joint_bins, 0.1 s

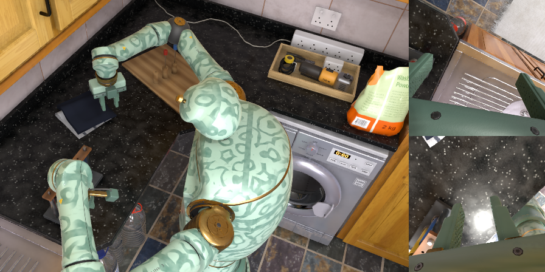R joints 119 51 -103 108 -115 112 73, 454 -256 235, 3 -5 -100, -82 -58 0, 35. L joints 119 56 -88 120 157 -127 112, 377 239 296, 0 0 -100, 0 100 0, 110. Torso joints 356. Base. Camera 85 732 1256, 2 -67 -75, -99 -13 9

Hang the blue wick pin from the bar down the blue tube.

133 142 124 132 124 131 111 85 128 128 128 128 128 128 128 255 128 128 128 128
